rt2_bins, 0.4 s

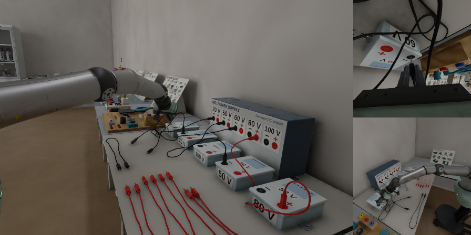R 827 414 91, 56 47 -68, -61 79 3, 13. Base. Camera 236 -508 375, 55 80 -25, 83 -56 3

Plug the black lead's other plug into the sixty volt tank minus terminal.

0 128 128 123 128 128 128 255 128 128 128
